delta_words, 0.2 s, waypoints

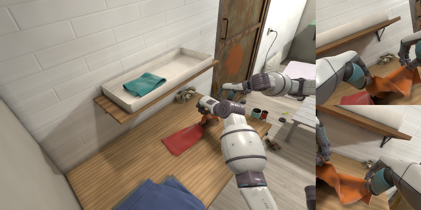R 325 699 881, -34 94 4, -58 -24 78, 0, tips 25 52 151, 32 72 155, 6 68 154. L 198 664 761, -4 91 41, 58 36 -73, 0, tips 21 -52 152, 25 -72 155, 5 -63 152. Base. Camera 844, -7 61 79, 99 11 0

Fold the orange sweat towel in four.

R up 3 away 2 ccw 1t501526488i497478490m501491495 L left 4 up 23 away 3 tipnear 1 ccw 2 tipleft 2t505471486i503524490m502506497 B501500500
